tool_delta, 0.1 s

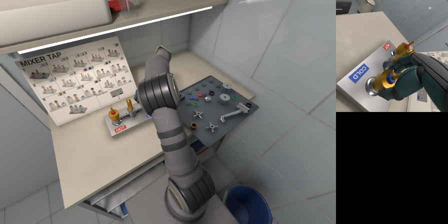R -105 509 501, 0 100 0, -84 0 -54, 37, tips 13 14 105, 20 64 105, 5 63 105. Base. Head -34 50. Camera 590, 0 76 64, 100 0 0

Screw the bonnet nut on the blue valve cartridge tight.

R500500499500500521485t501512498i499495499m500494498 B500500500 E499500
